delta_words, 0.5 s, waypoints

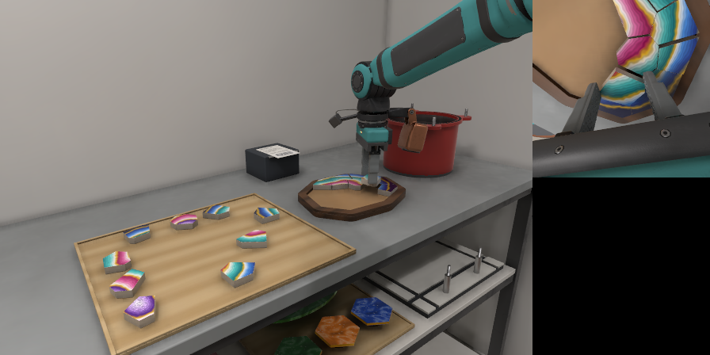R 238 305 859, 0 100 0, 0 0 100, 52. Camera 359, -1 33 94, 100 4 0

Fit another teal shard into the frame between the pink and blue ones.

R down 8 close 10
